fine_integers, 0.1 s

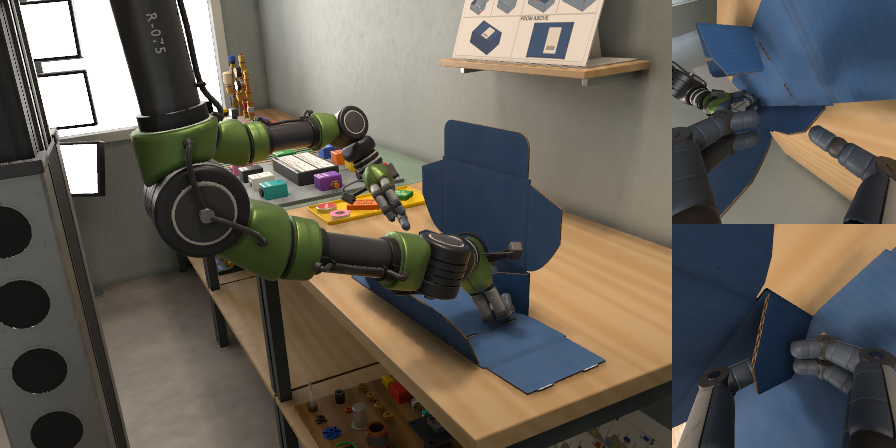R 568 -93 823, 63 20 -75, -35 -79 -50, 1, tips 0 -3 131, 12 14 121, -12 16 127. L 517 178 881, 8 -80 -59, 53 54 -65, 48, tips 0 33 130, 12 -32 130, -12 -32 130. Base. Camera 42 -903 1301, 28 90 -33, 94 -32 -9
56844,-9299,82323,-25198,7216,-8329,127,0,-340,13055,1152,1441,12098,-1152,1553,12698,51665,17765,88097,6588,24663,-12034,4785,0,3319,12956,1151,-3168,13039,-1152,-3184,13046,0,0,0

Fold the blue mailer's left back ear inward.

56684,-9010,81308,-25176,7139,-8161,2,0,1190,11856,1152,1189,12696,-1151,1032,12574,55224,15362,85856,8438,23394,-10543,4803,0,3316,12963,1151,-3162,13040,-1152,-3252,13047,-2,8,5
